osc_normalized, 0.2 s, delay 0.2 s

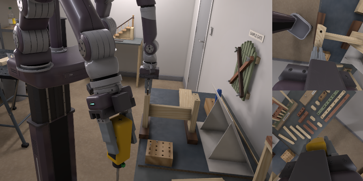R 587 -320 1248, 39 -6 -92, -15 -99 0, 46. L 294 268 1096, 1 0 -100, 87 49 1, 6. Base. Camera 848 -664 1572, -51 76 -41, 81 58 6

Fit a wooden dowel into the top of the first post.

[0.000, 0.000, 0.000, 0.000, 0.000, 0.000, 0.23, 0.000, -0.001, -0.004, 0.000, 0.000, 0.000, 1.00, 0.000, 0.000, 0.000]
